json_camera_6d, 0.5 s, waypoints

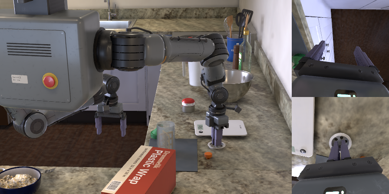R 288 182 1979, 3 94 33, 42 29 -86, 10. L -142 143 1995, 3 94 33, -96 -6 26, 94. Camera 861, -3 -94 -33
{"right": {"position": [0.288, 0.182, 1.979], "rotation": [0.908, -0.160, 0.388, 0.419, 0.288, -0.861], "gripper": 0.010}, "left": {"position": [-0.142, 0.143, 1.995], "rotation": [-0.262, 0.327, -0.908, -0.965, -0.062, 0.256], "gripper": 0.094}}

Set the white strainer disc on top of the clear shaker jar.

{"right": {"position": [0.249, 0.117, 1.946], "rotation": [0.907, -0.161, 0.388, 0.419, 0.289, -0.861], "gripper": 0.000}, "left": {"position": [-0.142, 0.143, 1.995], "rotation": [-0.258, 0.327, -0.909, -0.966, -0.061, 0.253], "gripper": 0.094}}
